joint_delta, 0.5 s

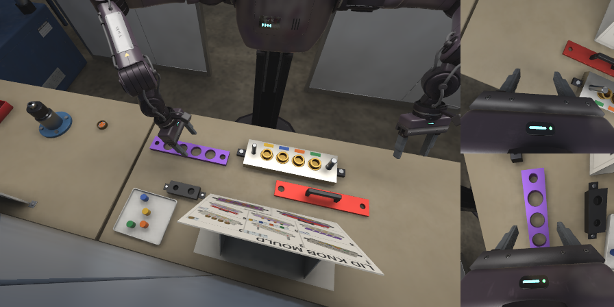R joints 94 70 -107 107 -63 12 -137, 446 -264 74, 3 34 -94, 100 -10 0, 81. L joints 118 105 -117 127 -69 -23 -58, 421 433 143, 49 12 -87, 25 -97 0, 70. Torso joints 756. Base. Camera 825 -18 767, -45 -12 -88, -17 98 -4

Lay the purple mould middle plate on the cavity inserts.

R493498497491507502486500 L500499500501499500502500 B500500500
